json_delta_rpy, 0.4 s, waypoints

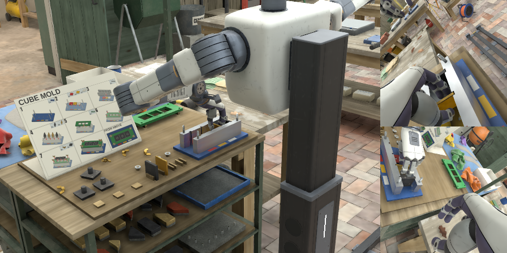R 396 -378 202, 0 0 -100, 74 67 0, 36, tips 15 22 124, 24 72 125, 6 73 125, -10 40 66, -21 39 60. L 412 -115 73, 2 -2 -100, -7 100 -2, 25, tips 15 -27 125, 24 -66 126, 6 -67 125, -10 -40 63, -21 -39 58. Base. Camera -837 1092 861, 69 -59 -41, -67 -75 -4

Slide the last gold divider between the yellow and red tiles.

{"right": {"position": {"x": 0.1, "y": -0.2, "z": 0.4}, "grip": 0.37, "thumb": {"thumb_x": 0.0, "thumb_y": -0.8, "thumb_z": 0.0}, "index": {"index_x": 0.0, "index_y": -0.2, "index_z": 0.0}, "middle": {"middle_x": 0.0, "middle_y": 0.1, "middle_z": 0.0}, "ring": {"ring_x": -0.1, "ring_y": -0.1, "ring_z": -0.1}, "little": {"little_x": 0.3, "little_y": 0.1, "little_z": 0.1}}, "left": {"position": {"x": -1.4, "y": 9.5, "z": 29.1}, "grip": 0.25, "thumb": {"thumb_x": 0.0, "thumb_y": -1.0, "thumb_z": -1.0}, "index": {"index_x": 0.0, "index_y": 0.1, "index_z": 0.0}, "middle": {"middle_x": 0.0, "middle_y": -0.4, "middle_z": 0.1}, "ring": {"ring_x": 0.0, "ring_y": 0.0, "ring_z": 2.0}, "little": {"little_x": 0.0, "little_y": 0.1, "little_z": 1.5}}, "base": {"forward": 0.0, "left": 0.8, "turn_left": 0.0}}
